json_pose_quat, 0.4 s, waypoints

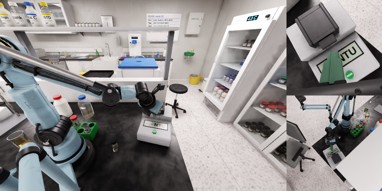R 377 -150 149, 53 7 -85, 14 -99 0, 0. Camera 63 -376 489, 60 61 -52, 71 -70 0
{"arm": {"position": [0.377, -0.150, 0.149], "rotation": [0.019, -0.958, -0.070, -0.277], "gripper": 0.000}}

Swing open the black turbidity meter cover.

{"arm": {"position": [0.389, -0.149, 0.104]}}
